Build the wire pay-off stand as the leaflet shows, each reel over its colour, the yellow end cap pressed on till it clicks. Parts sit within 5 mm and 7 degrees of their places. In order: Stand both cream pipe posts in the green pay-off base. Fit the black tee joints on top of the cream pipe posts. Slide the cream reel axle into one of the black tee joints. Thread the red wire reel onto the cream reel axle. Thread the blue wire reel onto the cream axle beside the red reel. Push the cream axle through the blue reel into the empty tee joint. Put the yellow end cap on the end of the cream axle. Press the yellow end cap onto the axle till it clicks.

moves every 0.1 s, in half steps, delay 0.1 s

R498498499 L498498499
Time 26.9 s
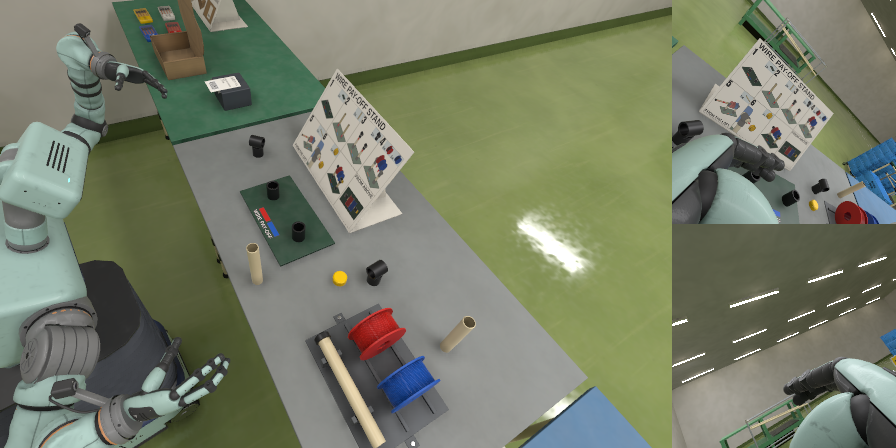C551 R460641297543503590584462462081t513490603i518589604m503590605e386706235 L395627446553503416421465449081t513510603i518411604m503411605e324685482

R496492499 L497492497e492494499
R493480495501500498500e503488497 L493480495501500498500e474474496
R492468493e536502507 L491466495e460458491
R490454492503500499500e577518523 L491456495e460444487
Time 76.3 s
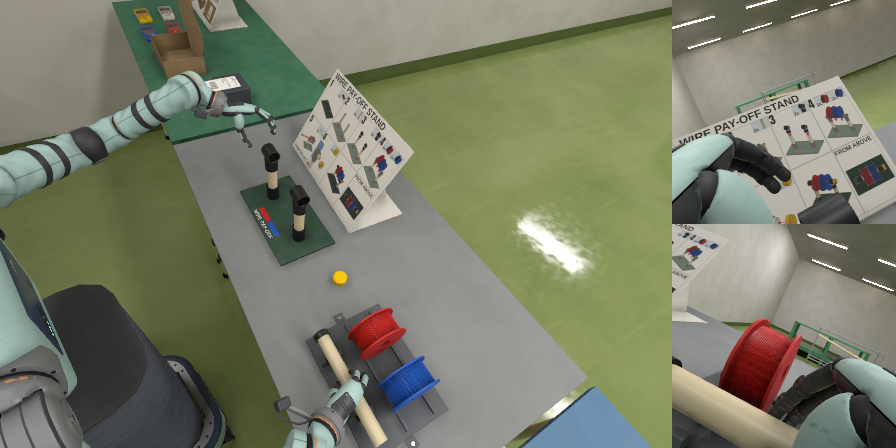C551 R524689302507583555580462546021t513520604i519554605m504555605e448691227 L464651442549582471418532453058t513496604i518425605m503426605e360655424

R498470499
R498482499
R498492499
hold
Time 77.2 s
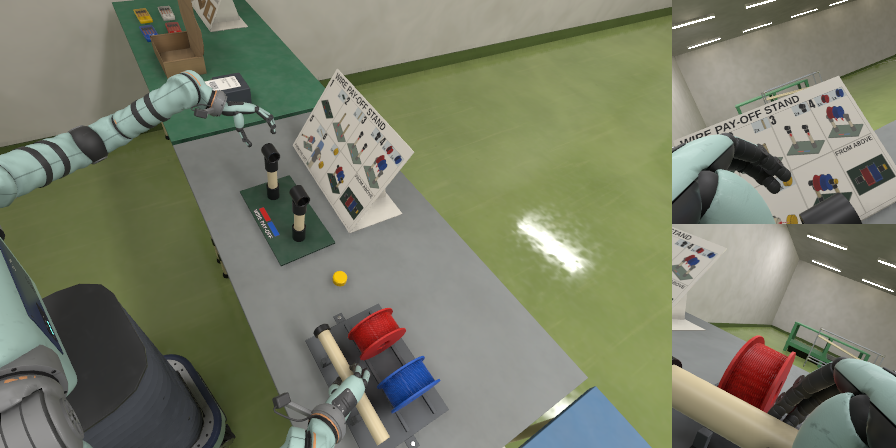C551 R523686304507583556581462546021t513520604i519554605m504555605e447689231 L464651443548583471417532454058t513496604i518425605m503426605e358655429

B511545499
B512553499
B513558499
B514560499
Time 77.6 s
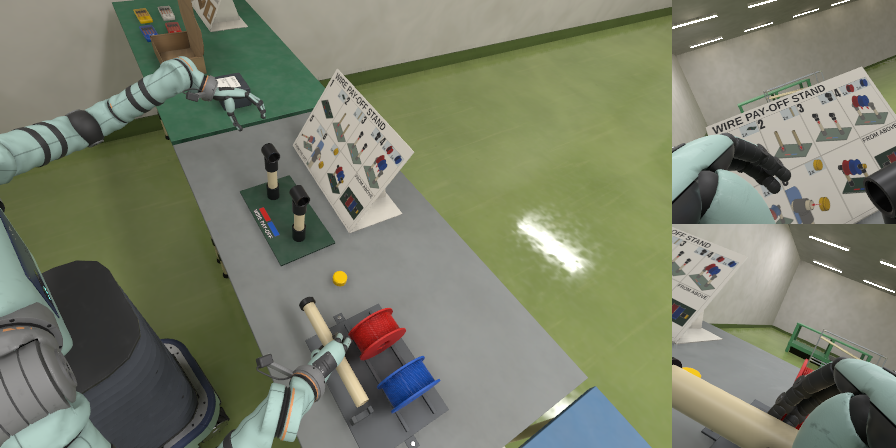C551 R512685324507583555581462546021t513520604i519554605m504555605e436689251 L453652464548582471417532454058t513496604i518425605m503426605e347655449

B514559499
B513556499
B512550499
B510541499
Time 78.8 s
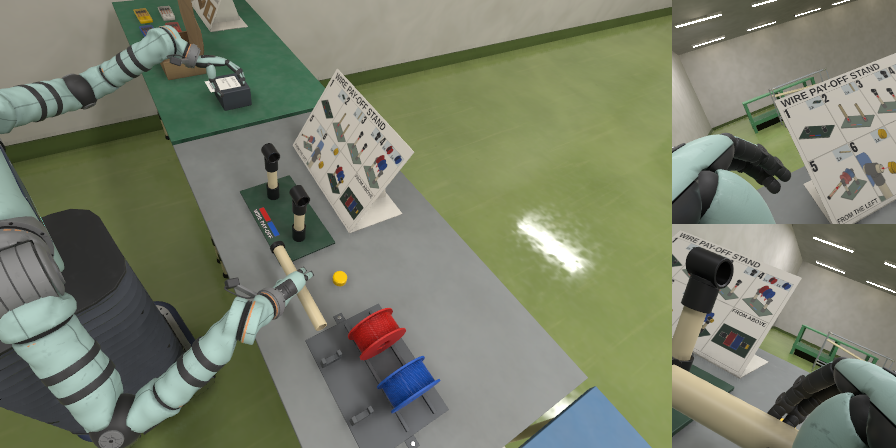C551 R494686356508583555581462545021t513520604i519554605m504555605e419689281 L435651496548583471417532454058t513496604i518425605m503426605e331655480

hold
hold
R498496499
R491494509 L498496499496500498500
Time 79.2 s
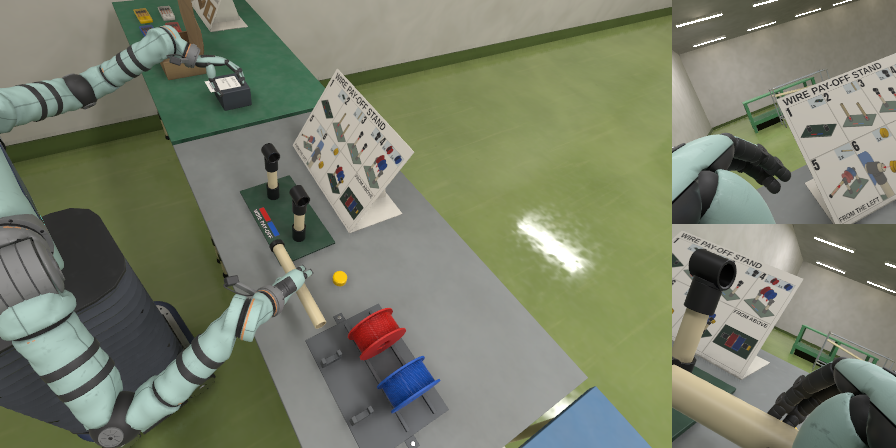C551 R494685357508583555581462545021t513520604i519554605m504555605e419689281 L435651497548582470417532454058t513496604i518425605m503426605e331655480

R484490523 L497494501490502497500
R471484546 L496490503484502496500
R459478564 L496488503478502496500
R453476577e514520554 L496486503471504495500
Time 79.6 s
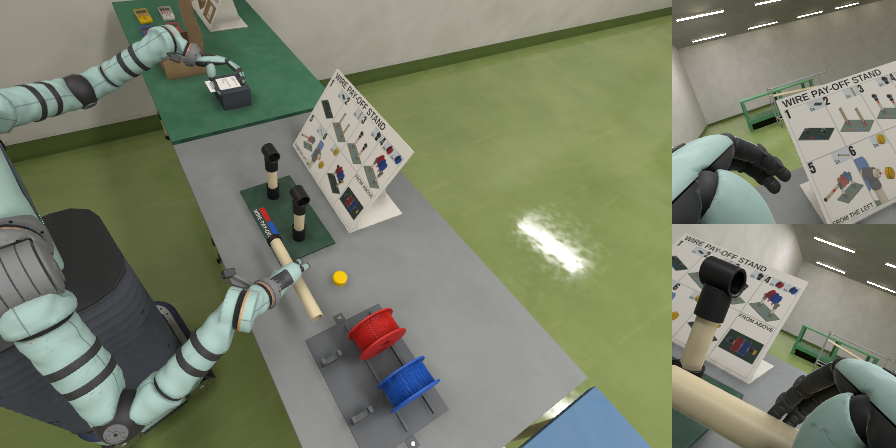C551 R489683365508583555581462545021t513520604i519554605m504555605e421691286 L435650497549578462417529452058t513496604i518425605m503426605e332655480

R449474584e514524565 L498484504468504493500
R446472587501498498500e516520571 L498484504466504492500
R446472587 L497486501468504493500
R447472585m500491497 L497486501468504493500
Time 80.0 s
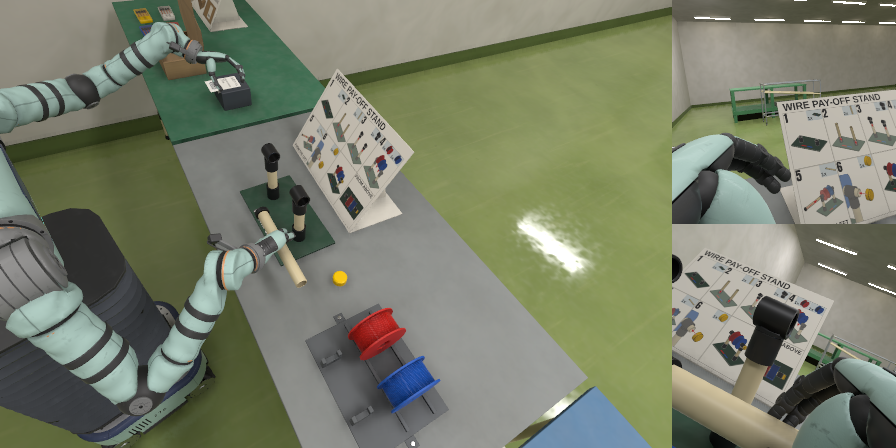C551 R479679384508583555580462545021t513520604i519554605m504555605e424696301 L435647497551564443417520449058t513496604i518425605m504426605e334654479

R447474583502498501500 L497486501468504493500
R447474585 L497486501468504493500
R447474585 L499486502468504493500
R448474586 L499486502466504492500
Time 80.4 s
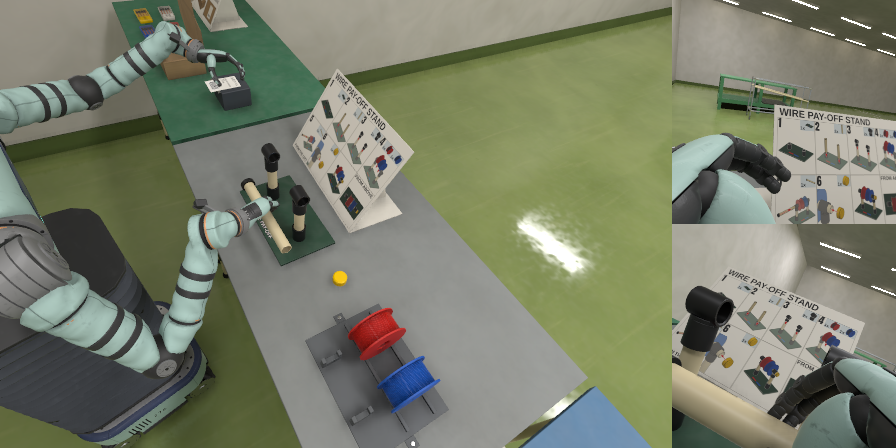C551 R468674403508583556580462546021t513520604i519554605m504555606e426697320 L435644497551545427416511447058t513496604i518425605m504426605e337655478

R448474586501498498500 L498486499468504493500
R447472585 L499486497472504493500
R445474584e505480576 L499488497476504495500
R447474585e523468565 L499492497482502496500
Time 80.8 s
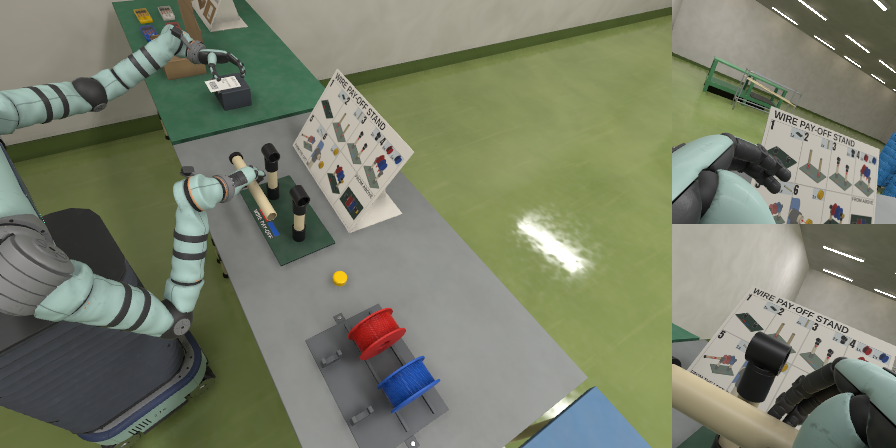C551 R457669424508583556580461546021t513520604i519554605m504555606e426695339 L435641497551524417414503448058t513496604i518425605m504426605e339655477

R447474583502498501500e538456559 L499494497490500497500
R448474582e534452562 L499494497496500500500
R450474582e531446564
R455474582e531438563 L497496496
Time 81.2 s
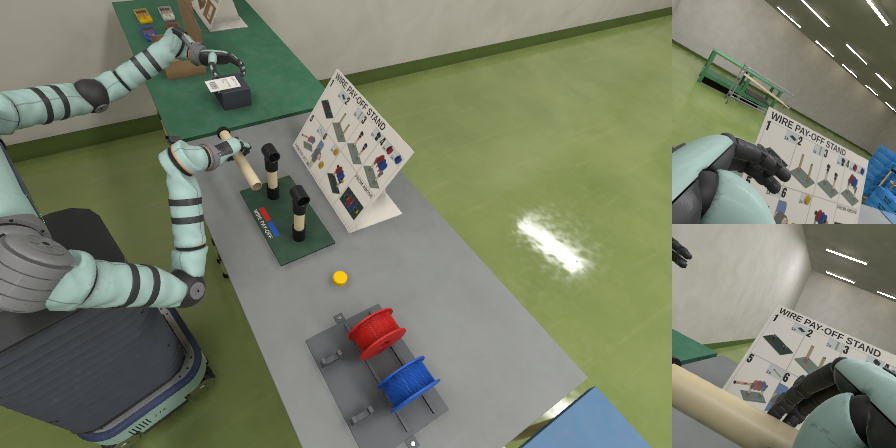C551 R445664443508582556579461546021t513520604i519554605m504555606e432684354 L436640497550517415414500449058t513496604i518425605m504426605e340655477

R461476579503498499500e526434560
R475482573e522438551
R492486565e519442543
R512490553e516450530
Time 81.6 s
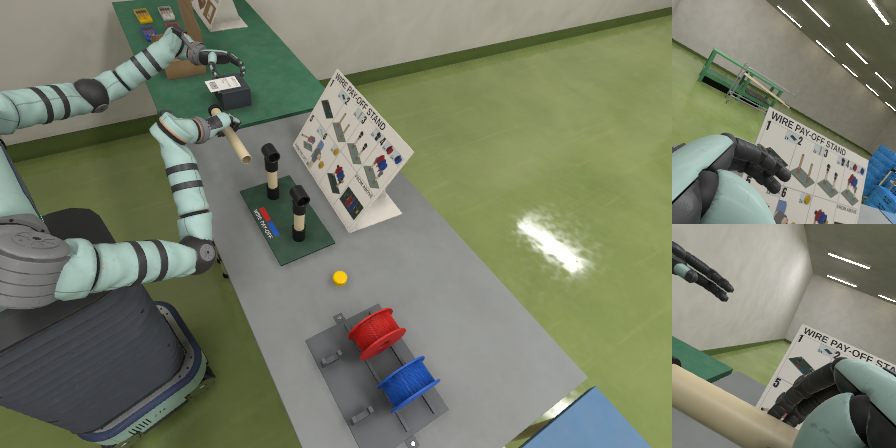C551 R438660461509582557579459546021t513520604i519554605m504555606e437671366 L435640498550517415414500449058t513496604i518425605m504426605e340655477

R528494543e513462520
R537498534e513470511
R541502525
R535500515
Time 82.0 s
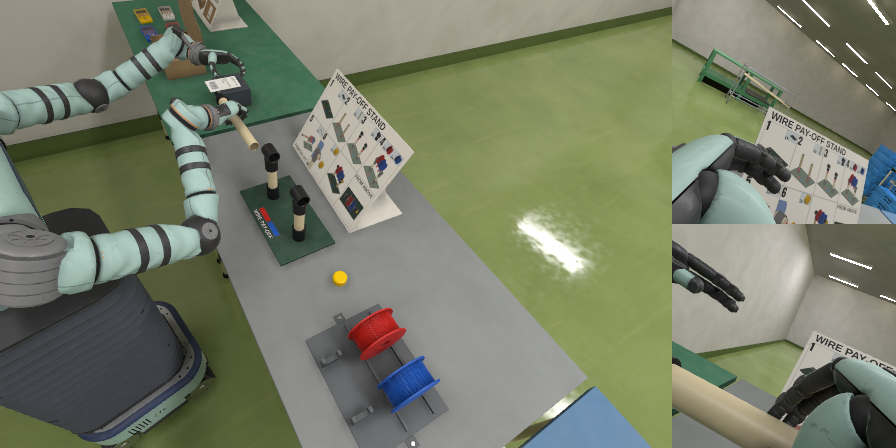C551 R444660471509582557579460546021t513520604i519554605m504555606e439664369 L435640497550518415414500449058t513496604i518425605m504426605e340655477

R523500507
R511498501
hold
R503496495501500498500
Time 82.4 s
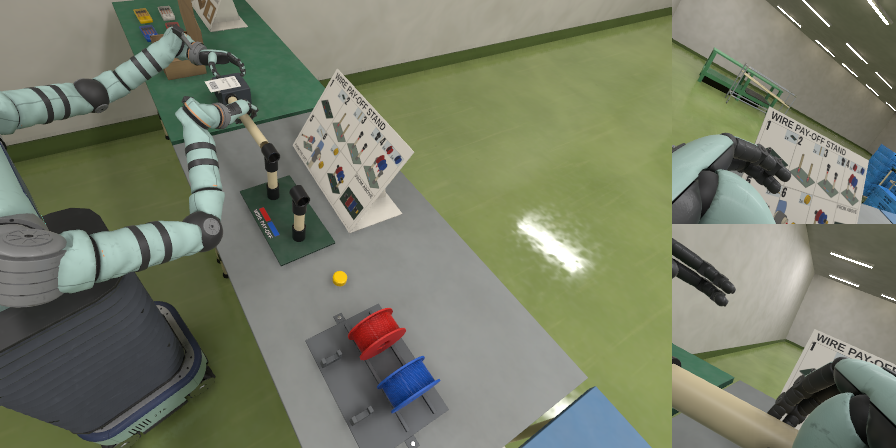C551 R448660474508582557579460546021t513520604i519554605m504555606e440663369 L435640498550518415414500449058t513496604i518425605m504426605e339655477

hold
Rt504526491
hold
hold
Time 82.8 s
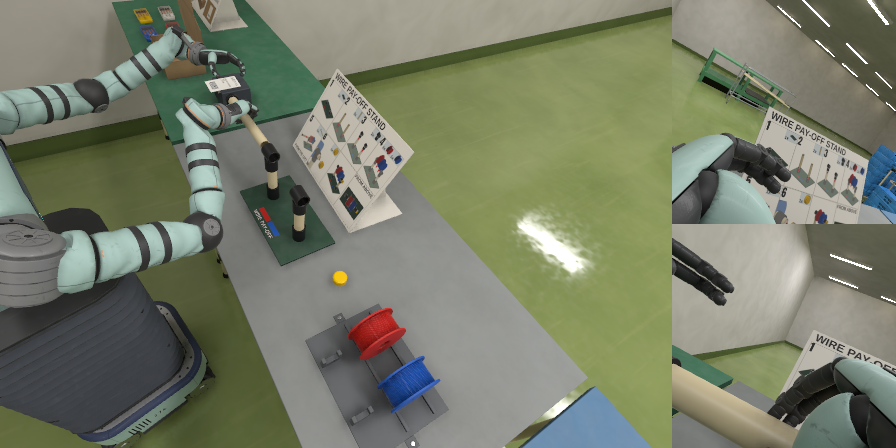C551 R449660473509582557579459546021t513520604i519554605m504555606e440663369 L435640498550518415414500449058t513496604i518425605m504426605e339655477

L499496493
R501496494
hold
L500496496
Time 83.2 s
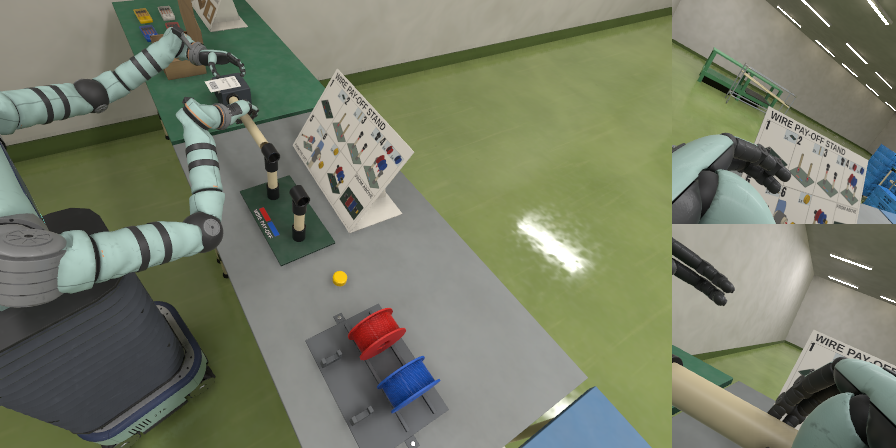C551 R449660473509582557579459546021t513520604i519554605m504555606e440663369 L435640497550518415414500449058t513496604i518425605m504426605e339656477

hold
hold
R501494494
R504494493
R508496488
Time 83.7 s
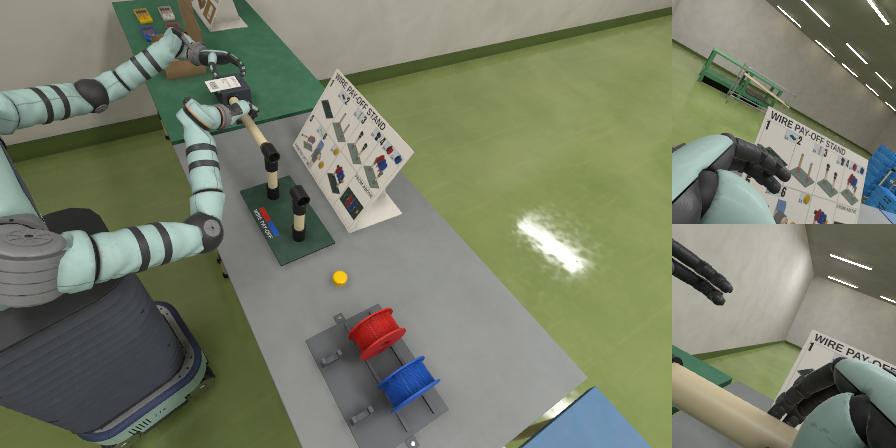C551 R449660473509582557579459546021t513520604i519554605m504555606e440663368 L435640497550518415414500449058t513496604i518425605m504426605e339656477

R512496486
R511496483
R510496480 L500498496
R512496477 L502512492
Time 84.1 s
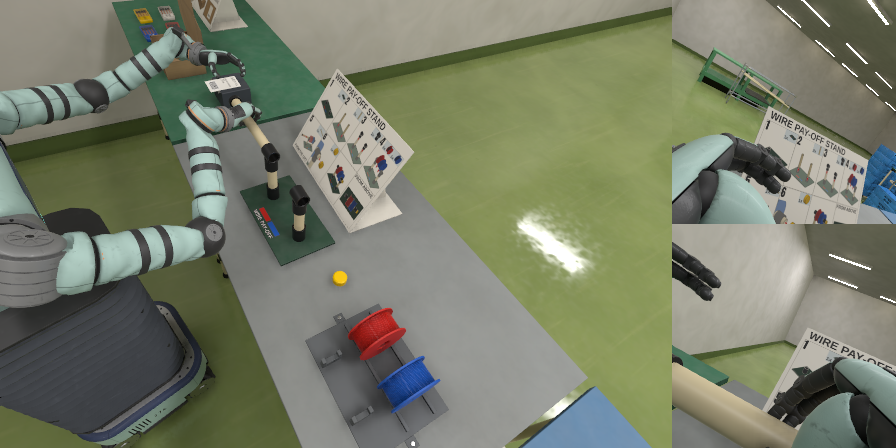C551 R452660470509582557579459546021t513520604i519554605m504555606e442664366 L436641497550518415414500449058t513496604i518425605m504426605e339656477

R513496473500502500500 L504532488
R517496470e517502479 L507558481
R518496469 L512576477
R513496473 L513568473
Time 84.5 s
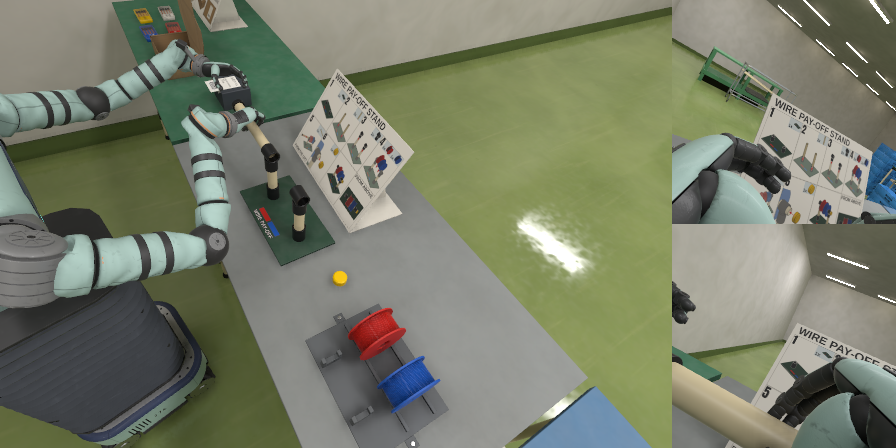C551 R455660464509582557579459546021t513520604i519554605m504555606e445666361 L437653494550517415414500449058t513496604i518425605m504426605e340663473

R509496482 L515548470
R503496490 L515528470
L513512473t500497500i500503500m500503500
R499496497 L509502478t500494500i500505500m500505500
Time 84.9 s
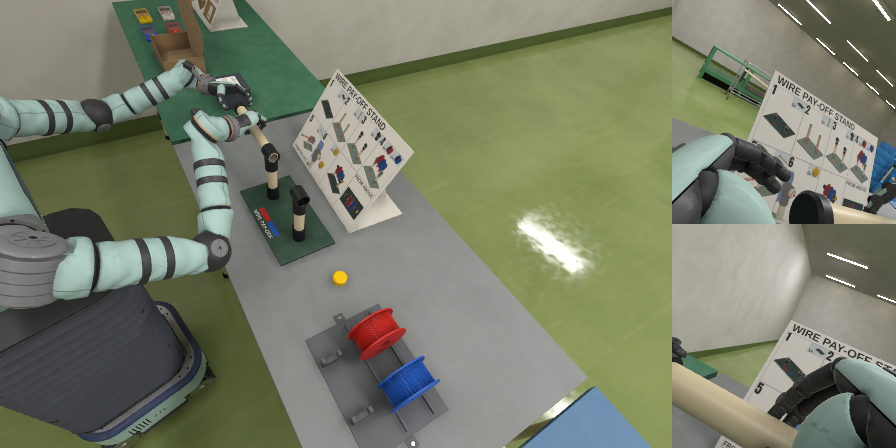C551 R456660462509582557579459546021t513520604i519554605m504555606e446666359 L441661488550518415414500449057t513495604i518426605m504426606e340668470

L505498485i500505500
Lt500495500i500505500m500505500
L500496496i500502500m500501500
Lt500490499i500507499m500504499
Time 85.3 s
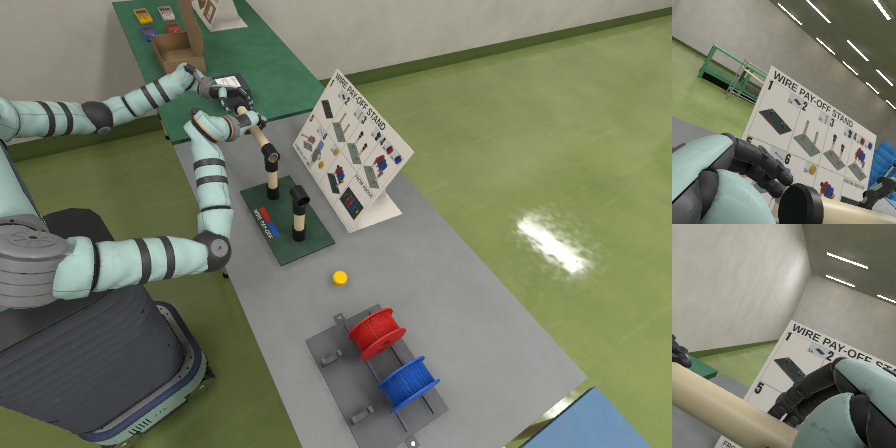C551 R457660462509582557579459546021t513520604i519554605m504555606e446666359 L442661487550518415414500449045t513489604i518432605m504432606e341668470

Lt500497500i500504500m500505500
Lt500496500i500505500m500505500
Lt500497500i500504500m500505500
Li500505500m500505500
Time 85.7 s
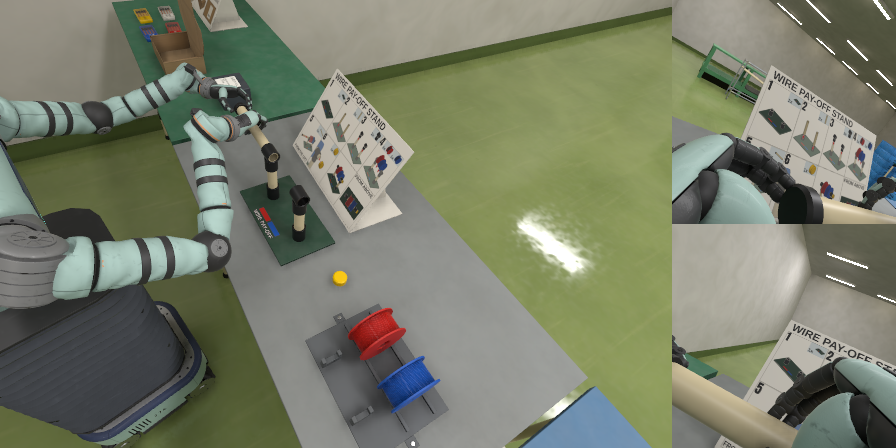C551 R457660462509582557579459546021t513520604i519554605m504555606e446666359 L442661487550518415414500449035t513485604i518437605m504437605e341668470

Lt500501500i500499500m500505500
Lm500502500
Lt501490498i499506499m500502499
Lt501480496i499512498m500504498
Lt501487498i500508499m500503499
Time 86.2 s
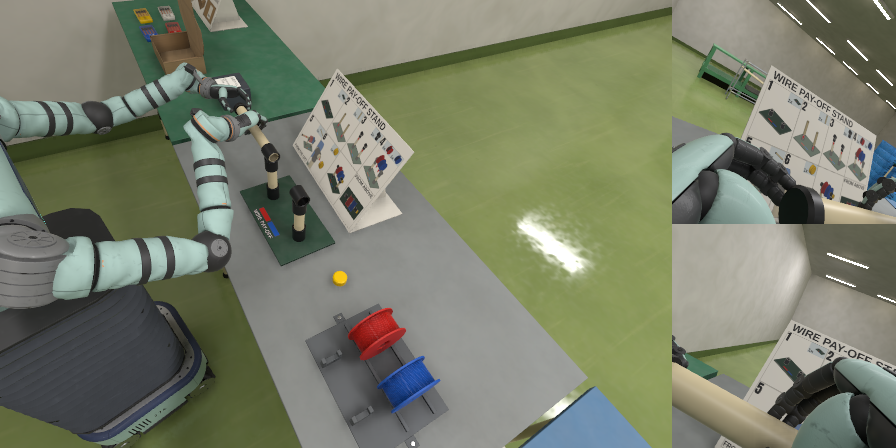C551 R457660462509582557579459546021t513520604i519554605m504555606e446666359 L442661487550518415414500449033t513484604i518438605m504439605e341668470

Lt501486497i500509498m500504498
Lt501484496i500511497m500506498
Lt501482496i499512497
Lt501481495i499513497m500507498
Lt501480495
Rt502522493i498486496m500492497 Li499514497
Rt501516497i499494498m499495498
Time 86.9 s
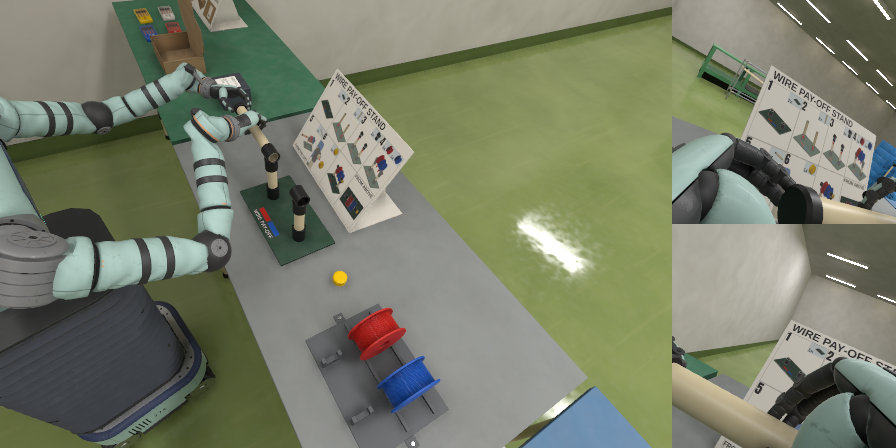C551 R457660462509582557579459546022t513520604i519554605m504555606e446666359 L442661487550518415414500449031t513482604i518438605m503440605e341668470

Rt500496502i499518500m499512500
Rt500468498i501539494m499536496
Rt501454489i502552485m500549488
Rt499458486i500539485m500542486
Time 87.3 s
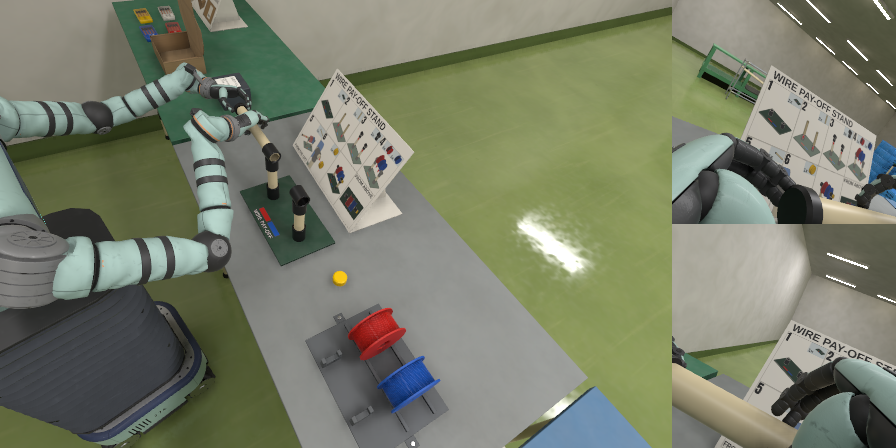C551 R457660462509582557579459546061t513505606i519580604m503577605e446666359 L442661487550518415414500449031t512483604i517439605m503440605e341668470

R499498497t498476487i499520489
Rt500489491i498507495m500510493
hold
hold
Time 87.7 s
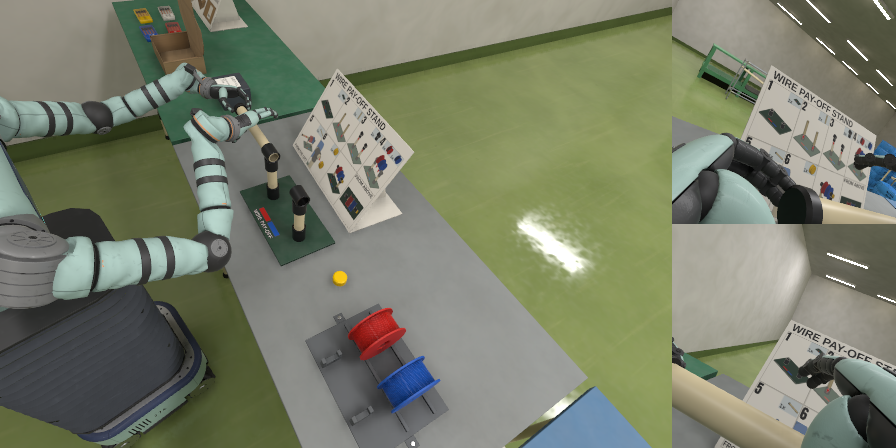C551 R457660462509582557579459546081t512471591i518609590m503609591e446666359 L442661487550518415414500449031t512483604i517439605m503440605e341668470

R497488492t500498498 Lt502479494i500514497m501507498
R497480483
R500466473 Lt502478494i500515497
R503452463 Lt502477494i499515496m500508498
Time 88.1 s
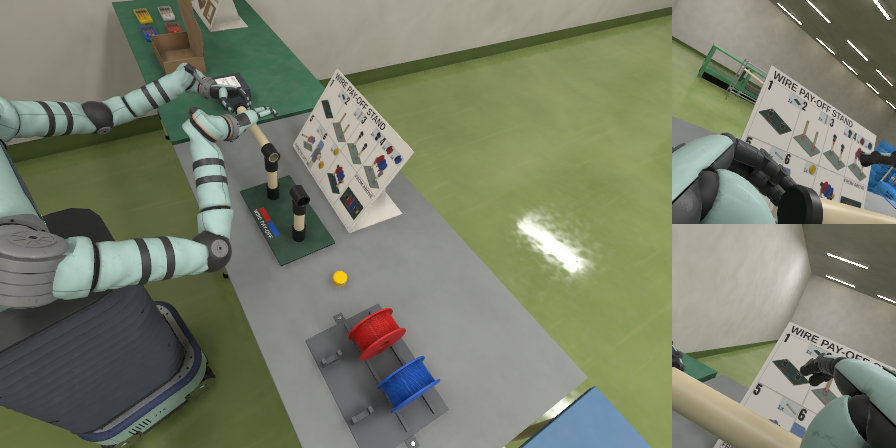C551 R456658460509582557579459546081t513469589i517610590m503610590e447666358 L442661487550518415414500449031t512482604i518438605m503440605e341668470

R509444451499500497500 Li499516496
R517440439499502497500t500502503i500497503m500498503e526482475 Lt503476493
R527438433498504495500t500504503i500496502m500499501
R536438428496504494500t500501502i500497502m500498502 Lt503475492m501509497
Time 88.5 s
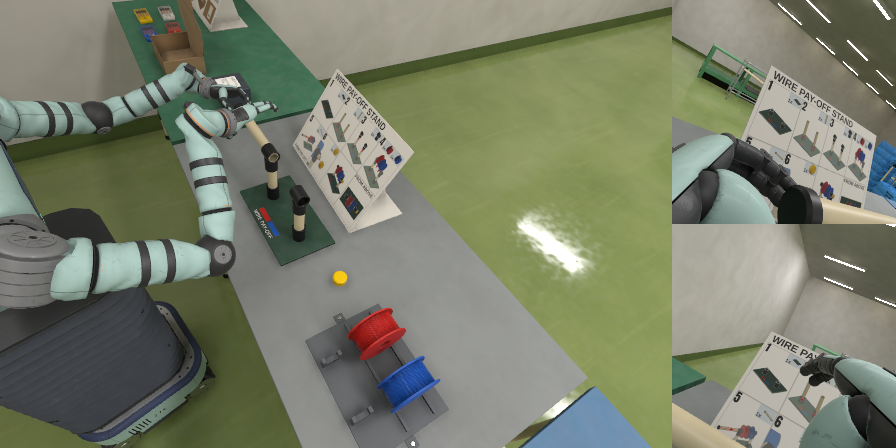C551 R459646448511582557579458545081t513470590i517609591m503610592e452663353 L442661487550518415414500449031t512482604i518439605m503440605e341668470

R542438425496504494500t500504503i500496503m500498501 Li499517495
R545438424497504492500t500509506i500492505m500496502 Lt503474492
R542438425499504493500t500501500i500500501m500499501e531470455
R540438424498504495500t500497498i500503498
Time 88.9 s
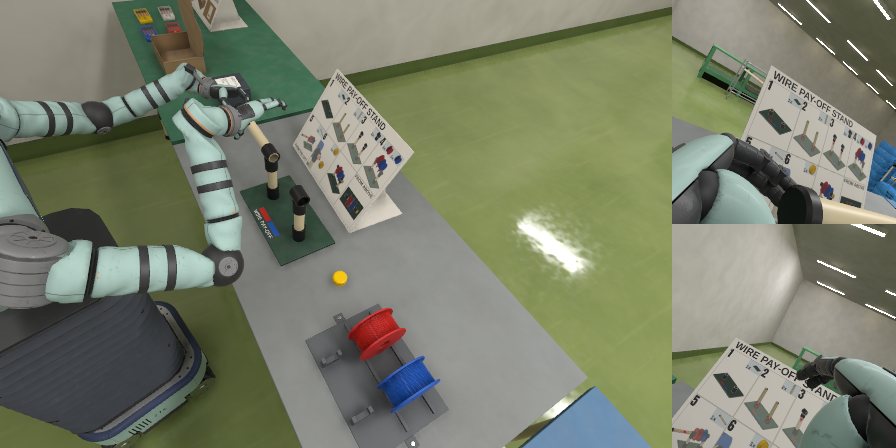C551 R468633432517582555578455544081t513476595i517602595m503607593e458657343 L442661487550518415414500449031t512482604i517439605m503440605e341668470

R543442423496504494500
R543446423497504492500
R545456419497504492500t500499499
R547468419497504492500
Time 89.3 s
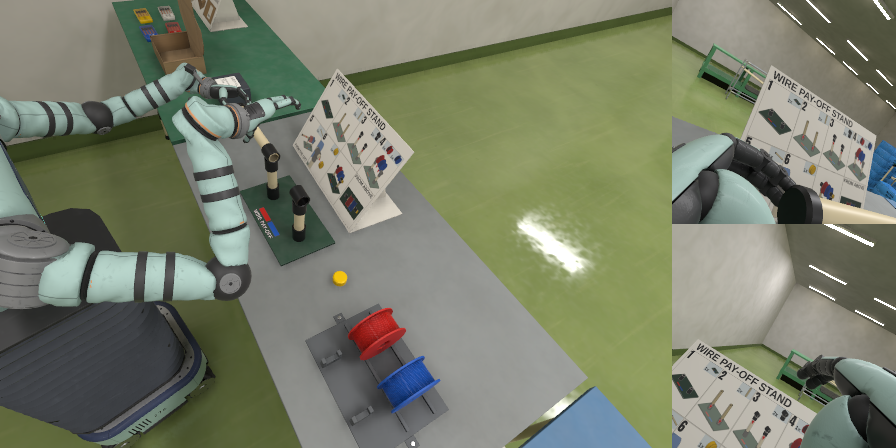C551 R478621415523582553576451543081t513471592i517607593m503607594e463651331 L442661487550518415414500449031t512482604i517439605m503440605e341668470

R549482415497504492500
R549494410496506494500
R550506409496506494500e489524428
R552518410497504492500e480538432
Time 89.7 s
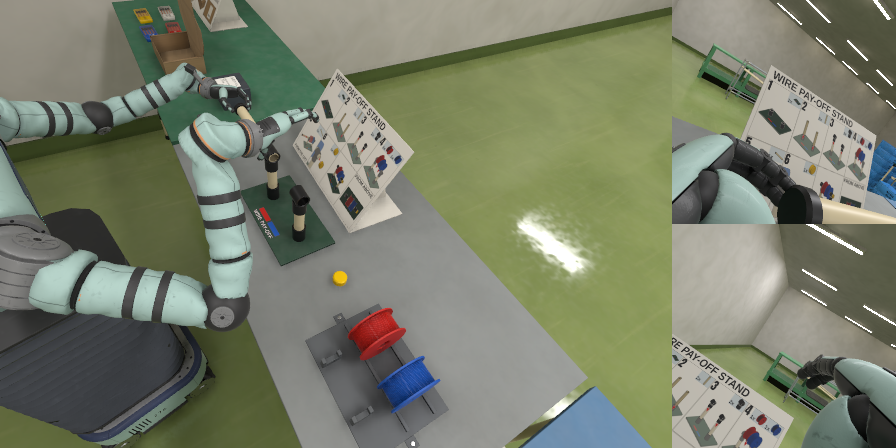C551 R489618395529582550575448541081t513472592i517607593m503607594e462653315 L442661486550518415414500449031t512482604i517439605m503440605e341668469

R546526416497504492500e476542437
R542530425496506494500e475540447
R536530437496506494500e475538461
R529532445497506492500
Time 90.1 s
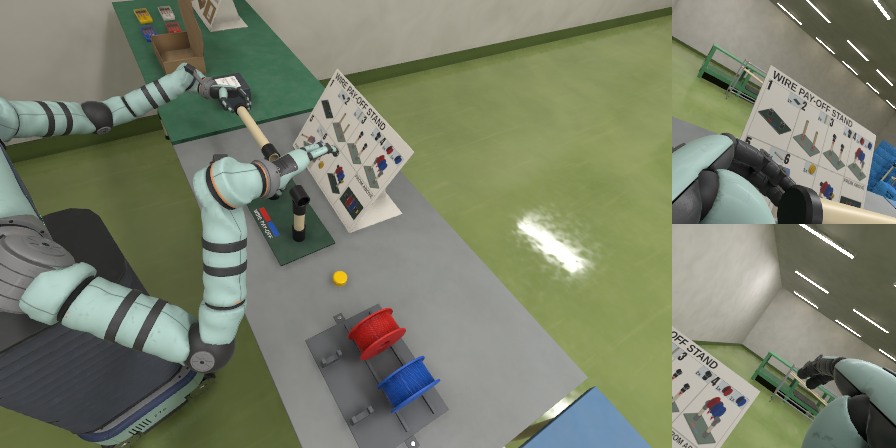C551 R500624377535581548573445540081t513472592i517607593m503607594e456662302 L442661486550518415414500449031t512482604i517439605m503440605e341668469

R528532449497504492500
R525534450496504494500
R526538448496506494500
R529538447497506492500
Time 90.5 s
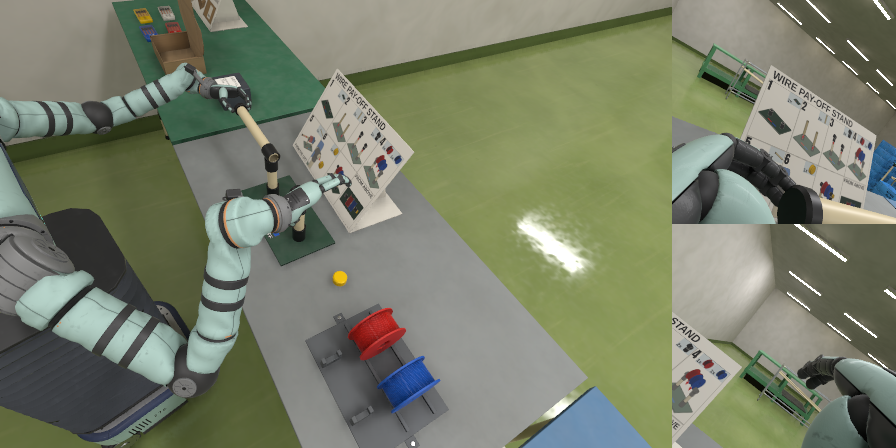C551 R506633365540580545571442539081t513472592i517607593m503607594e449670295 L442661486550518415414500449031t512482604i517439605m503440605e341668469

R529542447497504492500e465540485
R529546447497504492500
R529548447496504494500
R529550445496506494500
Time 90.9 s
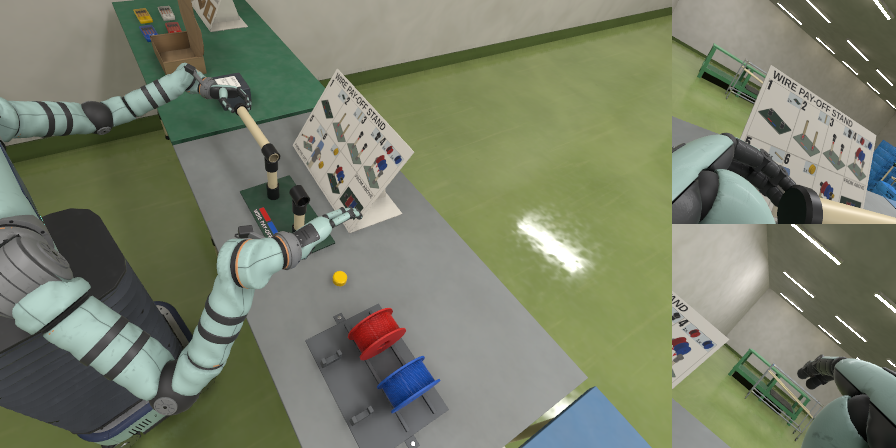C551 R513643353546578542569439538081t513472592i517607593m503607594e441678290 L442661486550518415414500449031t512482604i517439605m503440605e341668470

R530554444497506492500
R530558444497504492500
R530560444498504495500e463528493
R531562442498504495500
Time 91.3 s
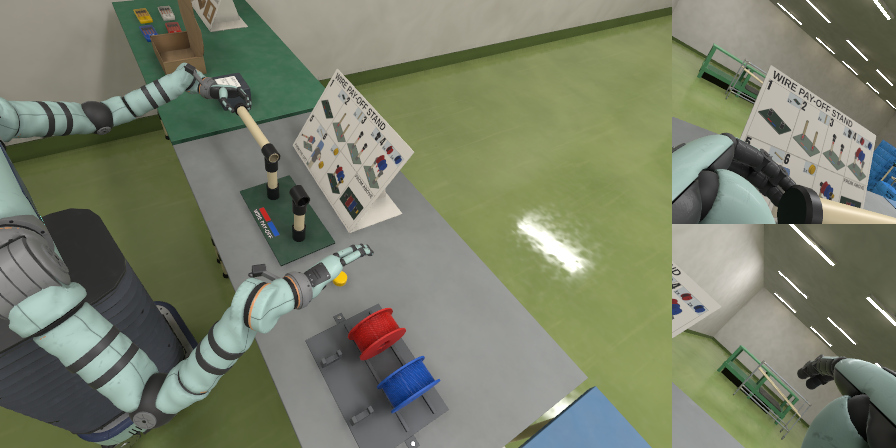C551 R520656341552576539567436537081t513472592i517607593m503607594e432685287 L442661486550518415414500449031t512482604i517439605m503440605e341668470

R532568440497504492500
R531568442496506491500
R527562446496506494500
R524556452498504495500
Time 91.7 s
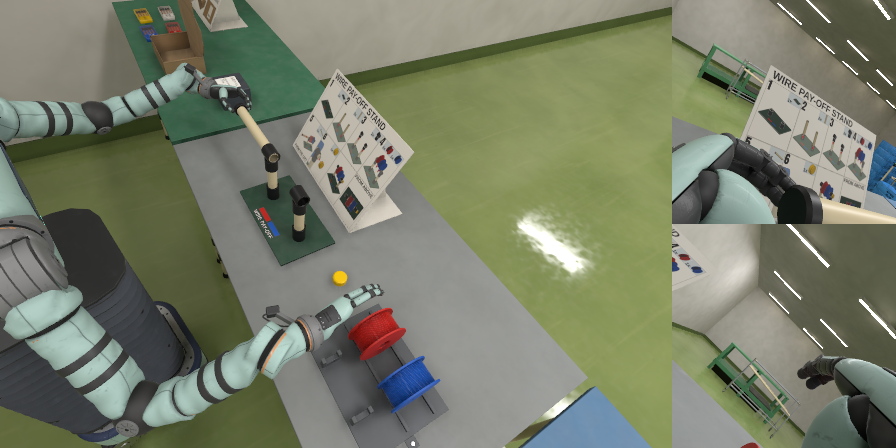C551 R528672327557574536565433536081t513472592i517607593m503607594e425688285 L442661486550518415414500449031t512482604i517439605m503440605e341668470

R517540466498502495500e494506504
R510522480
R502506492498502499500
R499498497
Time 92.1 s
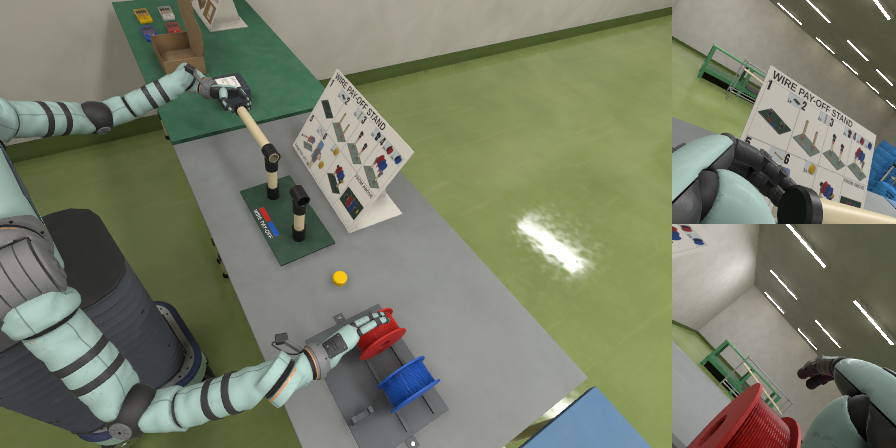C551 R532680321559573534563432536081t513472592i517607593m503607594e424688285 L442661486550518415414500449031t512482604i517439605m503440605e341668469

hold
hold
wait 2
R496496503
R496494504
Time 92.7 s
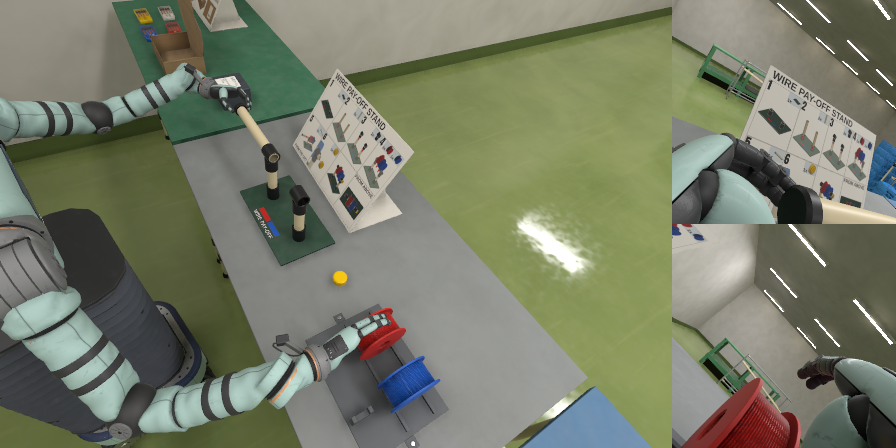C551 R532680321559573534564432536081t513472592i517607593m503607594e424689285 L442661486550518415414500449031t512482604i517439605m503440605e341668469

hold
R496496500
hold
hold
R504504504
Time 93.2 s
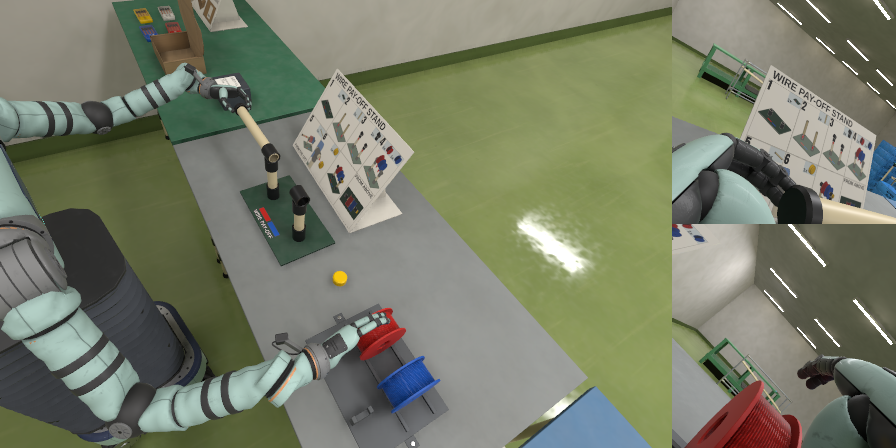C551 R532680321559573534564432536081t513472592i517607593m503607594e424689285 L442661486550518415414500449031t512482604i517439605m503440605e341668469

R511514510
R520524514
R529534519
R529534519
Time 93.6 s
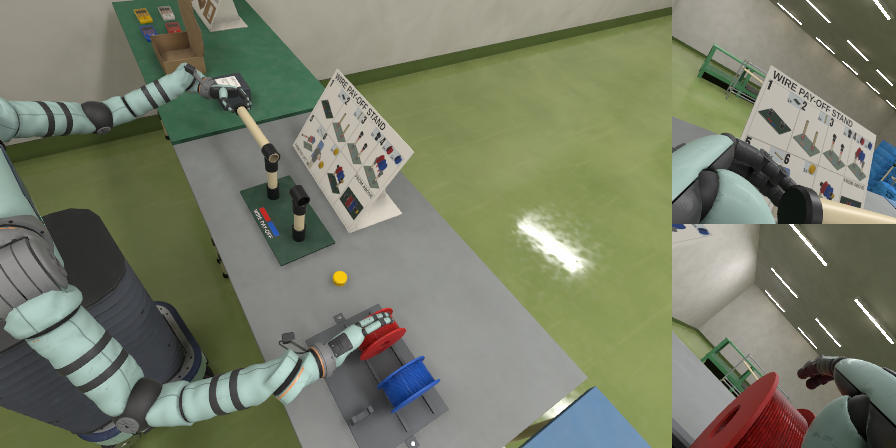C551 R537686324559573534564432536081t513471591i517607593m503607594e427689289 L442661486550518415414500449031t512482604i517439605m503440605e341668469

R521526515t500503502i500497502m500497502
R513518509t500505504i500495504m500495504
R506506505i500495504 L496496498
Ri500495504m500495504
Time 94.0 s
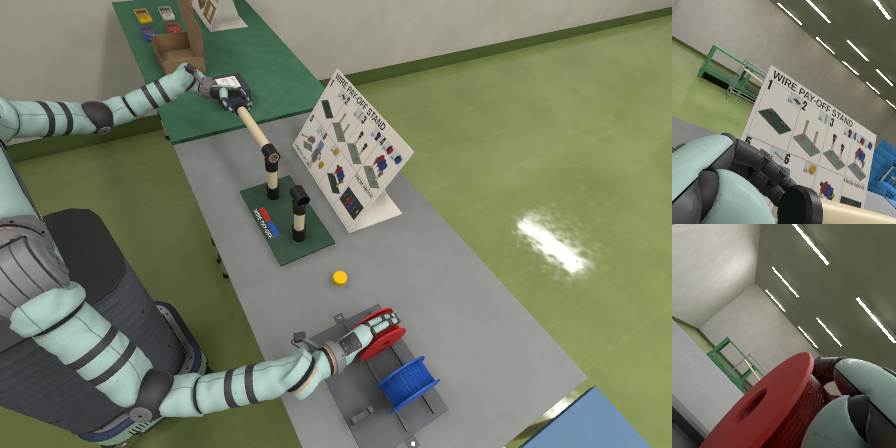C551 R541691327559573534564432536081t512475594i517603596m503603597e430689292 L442661486550518415414500449031t512482604i517439605m503440605e341668469

Rt500502501i500495503m500495503
Rt500502501i500494504m500495503
Rt500502501i500494503m500495503
Ri501500500m500496503
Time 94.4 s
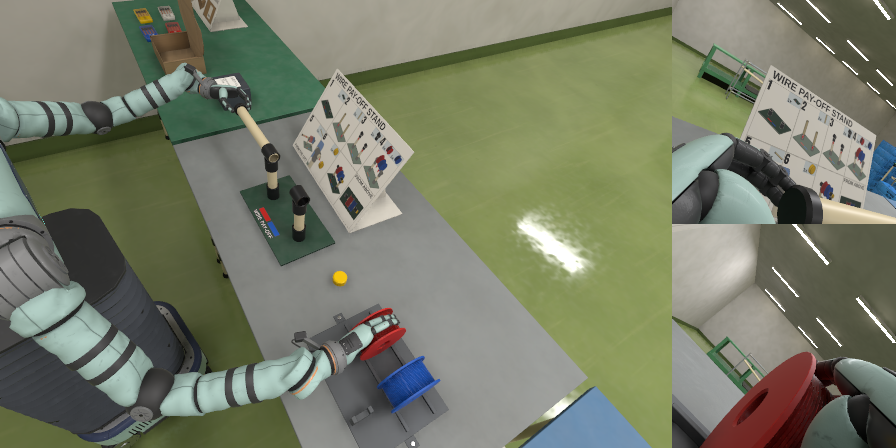C551 R541690327559573534564432536081t513478596i517598599m503598600e430689292 L442661486550518415414500449031t512482604i517439605m503440605e341668469

Rt500502502m500496503
Rt500503502m500495503
Rt500504503m500500499
Rt500504502m500500499
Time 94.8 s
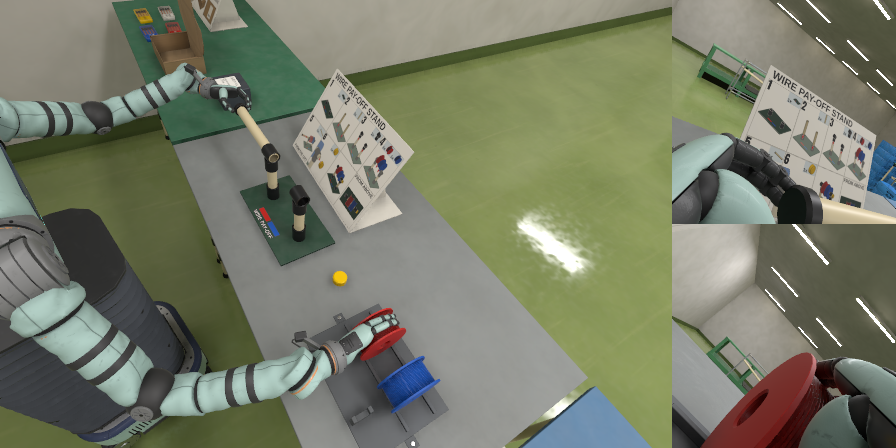C551 R541691327559573534564432536081t513481598i518599598m503596603e430689292 L442661486550518415414500449031t512482604i517439605m503440605e341668469

Rt500504502
hold
Rt500502501
Rt500502501
Rt500502501
hold
Rt500501501
Rt500501501
Rt500497499i500498501
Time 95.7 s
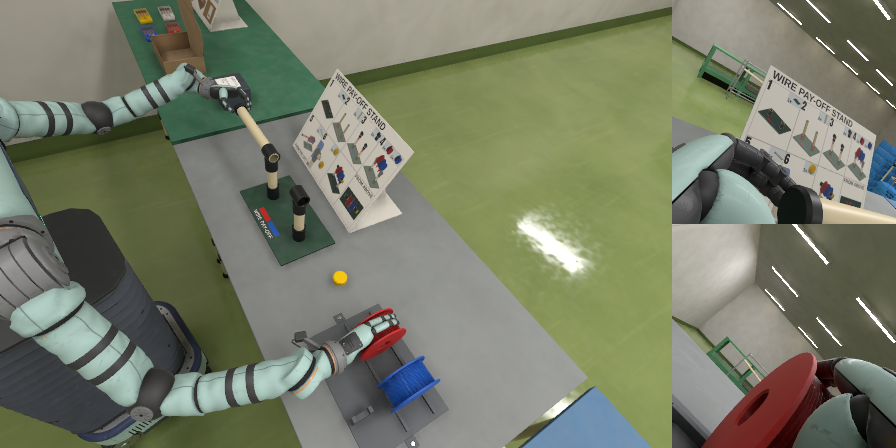C551 R541691327559573534564432536081t512486602i518599598m503597602e430689292 L442661486550518415414500449031t512482604i517439605m503440605e341668469

Rt500509502i499491503m500495501
R497498501t501523504i499484506m500490502 Lt504474491
Rt501532503i499479506m500487502
Rm501487502
Ri500480505m501487502
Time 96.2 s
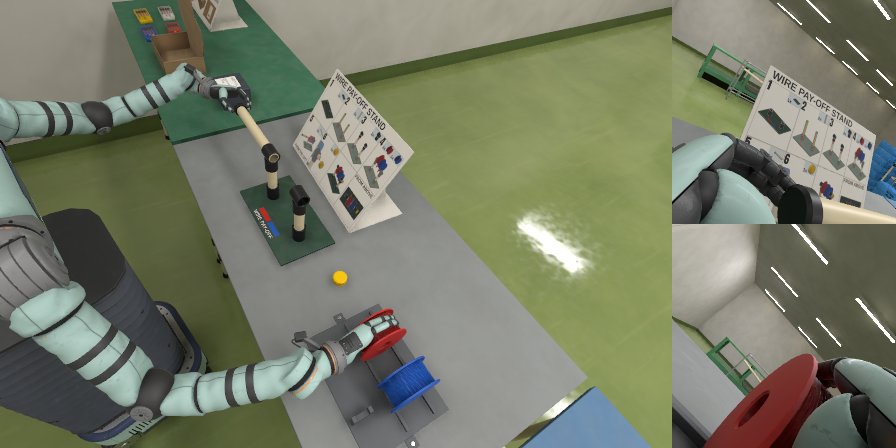C551 R541691326559573534564432536081t512492602i517596600m503595602e430689292 L442661486550518415414500449030t513482604i517438605m503440605e341668469

Rm501486502
R497496501
R496492500
R496486500
R496476498
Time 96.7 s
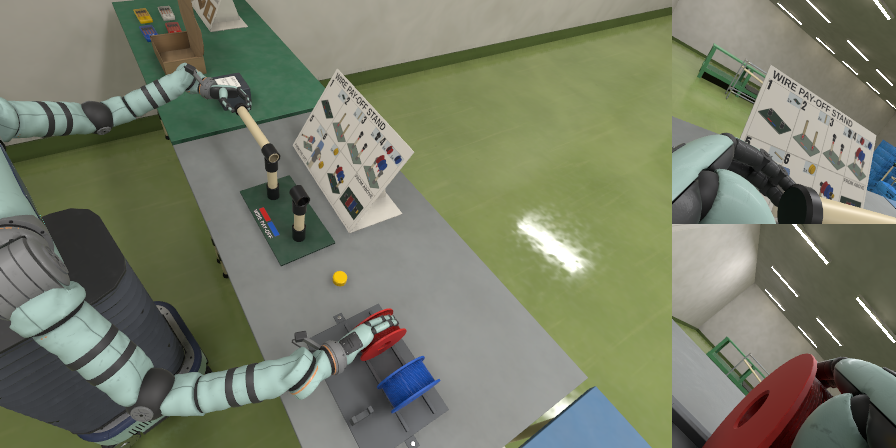C551 R541690327559573534564432536081t512490602i518594600m503594602e430689292 L442661486550518415414500449030t513482604i517438605m503440605e341668469

R496468498
R496470500t500530502i499484504m500490501
R494474499
R496482500
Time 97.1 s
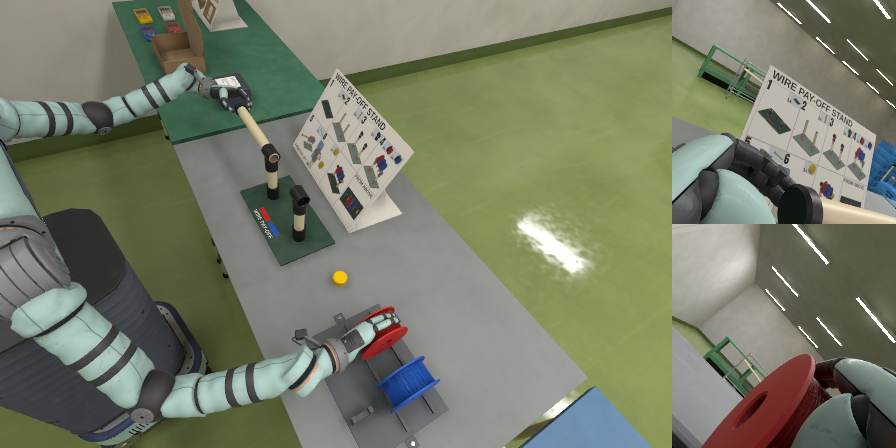C551 R541686326559573534564432536081t513490602i518594600m503594602e431687291 L442661486550518415414500449030t513482604i517438605m503440605e341668469

hold
R496492500t499528502i500481505m500487502 Lt502474492i500518495
hold
hold
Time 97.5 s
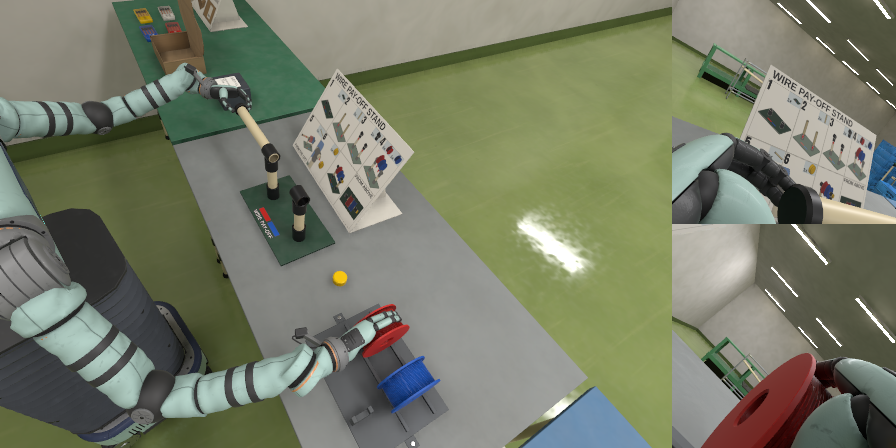C551 R541685327559573534564432536081t513491603i518595600m503595602e431687291 L442661486550518415414500449030t513482604i518438605m503440605e341668469

R495484502
R491474504
R483458516e504502509
R474442530e504504515
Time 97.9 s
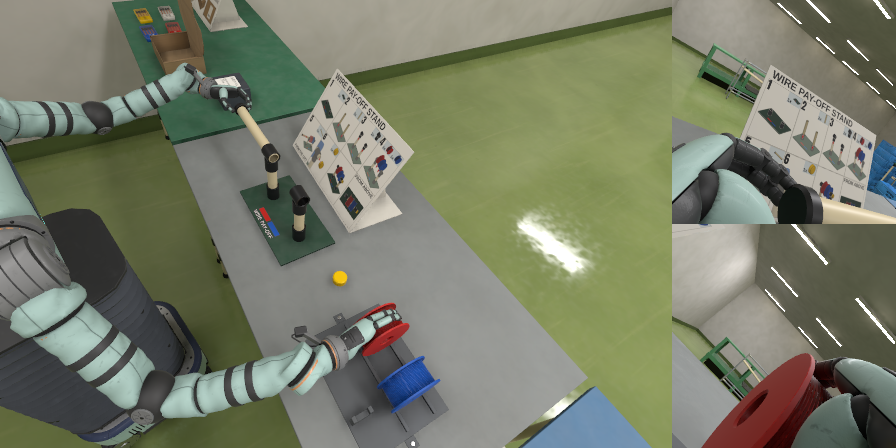C551 R540683327559573534564432536081t513491603i518595600m503595602e431687291 L442661486550518415414500449030t513482604i518439605m503440605e341668470

R463434547e504506520
R455432560500498500500e504508529
R448430568
R446430572
